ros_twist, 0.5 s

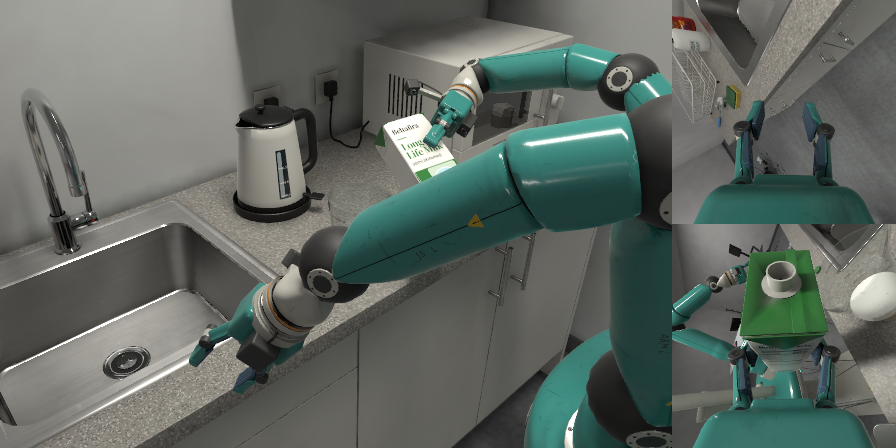R 563 -18 231, -25 91 -33, 51 -17 -84, 59. L 409 509 168, 55 29 -78, -60 -52 -61, 50. Camera -55 732 666, 64 -56 -52, -66 -75 -1

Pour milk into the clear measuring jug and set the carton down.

right_twist: {linear: {x: 0.068, y: -0.176, z: 0.031}, angular: {x: -0.24, y: -0.63, z: -0.25}}
right_gripper: {position: 0.050}
left_twist: {linear: {x: 0.000, y: 0.000, z: 0.000}, angular: {x: 0.00, y: 0.00, z: 0.00}}
left_gripper: {position: 0.050}
